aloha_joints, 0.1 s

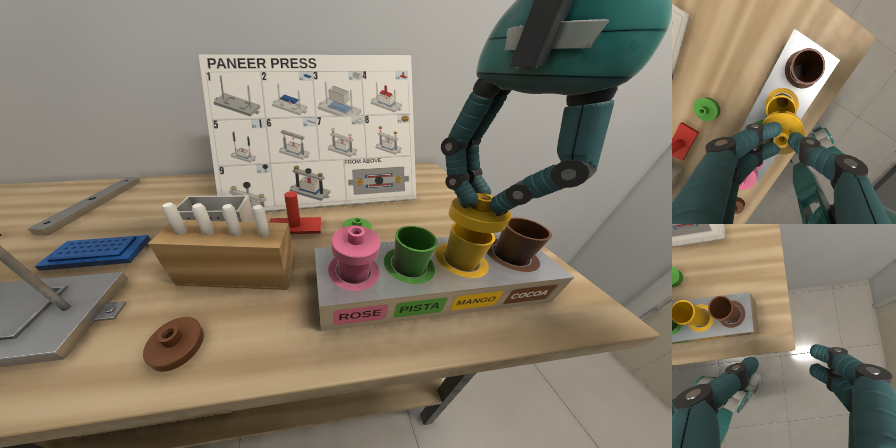R joints 47 69 -27 125 74 -89 123, 431 -251 174, 31 14 -94, 41 -91 0, 56, tips 0 -37 145, 12 36 147, -12 36 146. L joints 87 24 -64 90 -99 97 -43, 422 -39 151, 1 0 -100, -56 -83 0, 6, tips 0 12 144, 12 -10 145, -12 -11 146. Torso joints 484. Base. Head 21 36. Camera 190 31 255, 76 29 -59, 35 -94 0
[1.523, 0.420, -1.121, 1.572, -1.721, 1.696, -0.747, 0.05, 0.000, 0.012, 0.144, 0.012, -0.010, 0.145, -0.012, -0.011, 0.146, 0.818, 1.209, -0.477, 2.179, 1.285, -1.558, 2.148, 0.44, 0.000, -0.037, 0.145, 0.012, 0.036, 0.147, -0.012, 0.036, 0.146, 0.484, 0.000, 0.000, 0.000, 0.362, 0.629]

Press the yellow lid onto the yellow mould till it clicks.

[1.522, 0.422, -1.120, 1.577, -1.724, 1.692, -0.744, 0.00, 0.000, -0.002, 0.137, 0.012, 0.000, 0.141, -0.012, 0.001, 0.141, 0.817, 1.210, -0.477, 2.179, 1.286, -1.557, 2.147, 0.45, 0.000, -0.037, 0.145, 0.012, 0.037, 0.147, -0.012, 0.035, 0.146, 0.484, 0.000, 0.000, 0.000, 0.361, 0.628]
